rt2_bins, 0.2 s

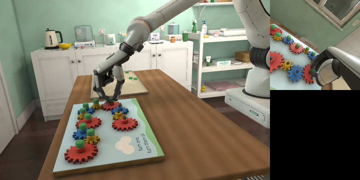R 769 -7 62, -1 0 -100, 100 -7 -1, 11, tips 21 49 176, 34 81 178, 8 82 177, -14 61 80, -32 60 72. Base. Camera 797 786 348, -15 -94 -31, -98 18 -5

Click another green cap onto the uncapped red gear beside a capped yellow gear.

0 128 128 129 128 128 128 255 127 114 135 130 135 131 129 133 131 128 128 128 128 128 128 128 128 128
